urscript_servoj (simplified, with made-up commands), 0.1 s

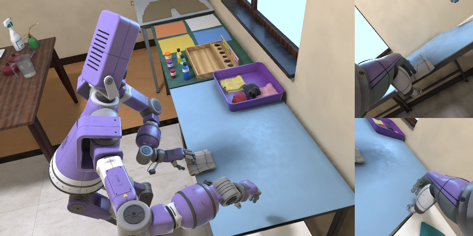R joints 99 81 -83 101 95 -41 -16, 506 -363 895, 3 1 -100, 87 50 3, 37, tips 15 21 124, 21 73 125, 4 73 125, -13 73 122. L joints 63 19 -106 117 -36 -105 98, 355 -28 764, 48 0 -87, -87 0 -48, 46, tips 15 -17 124, 21 -77 125, 4 -78 125, -13 -78 122. Torso joints 406. Base. Camera 274 -946 1876, 6 75 -66, 97 -19 -13
right: servoj([1.7195, 1.4217, -1.4413, 1.7555, 1.6532, -0.7117, -0.2744])
right: rq_move(158)
right: set_thumb([0.015, 0.021, 0.124])
right: set_index([0.021, 0.073, 0.125])
right: set_middle([0.004, 0.073, 0.125])
right: set_ring([-0.013, 0.073, 0.122])
left: servoj([1.1028, 0.3291, -1.8485, 2.0423, -0.6329, -1.8293, 1.7075])
left: rq_move(133)
left: set_thumb([0.015, -0.017, 0.124])
left: set_index([0.021, -0.077, 0.125])
left: set_middle([0.004, -0.078, 0.125])
left: set_ring([-0.013, -0.078, 0.122])
set_torso([0.406])
set_base([0.000, 0.000, 0.0000])

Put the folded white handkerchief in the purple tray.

left: servoj([1.0292, 0.3219, -1.8672, 1.9490, -0.8397, -1.8082, 1.7262])
left: rq_move(132)
left: set_thumb([0.015, -0.016, 0.124])
